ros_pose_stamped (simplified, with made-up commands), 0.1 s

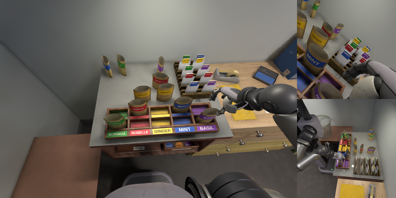R 355 -272 156, -5 18 -98, 100 -2 -5, 52, tips 12 7 105, 19 72 106, 5 71 106, -8 34 55. Base. Head -4 57. Camera 120 -7 590, 54 -4 -84, -7 -100 0
pose: {position: {x: 0.3546, y: -0.2718, z: 0.1557}, orientation: {x: -0.714, y: -0.695, z: -0.045, w: 0.079}}
gripper: {position: 0.0516}
thumb: {thumb_x: 0.0124, thumb_y: 0.0072, thumb_z: 0.1049}
index: {index_x: 0.0195, index_y: 0.0715, index_z: 0.1057}
middle: {middle_x: 0.0052, middle_y: 0.0711, middle_z: 0.1055}
ring: {ring_x: -0.0082, ring_y: 0.0335, ring_z: 0.0550}
base: {forward: 0.0000, left: 0.0000, turn_left: 0.000}
head: {pan: -0.070, tilt: 0.994}

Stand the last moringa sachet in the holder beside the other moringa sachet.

pose: {position: {x: 0.3546, y: -0.2720, z: 0.1667}, orientation: {x: -0.714, y: -0.694, z: -0.044, w: 0.080}}
gripper: {position: 0.0519}
thumb: {thumb_x: 0.0125, thumb_y: 0.0073, thumb_z: 0.1049}
index: {index_x: 0.0194, index_y: 0.0715, index_z: 0.1058}
middle: {middle_x: 0.0051, middle_y: 0.0712, middle_z: 0.1055}
ring: {ring_x: -0.0082, ring_y: 0.0336, ring_z: 0.0545}
base: {forward: -0.0001, left: 0.0000, turn_left: 0.000}
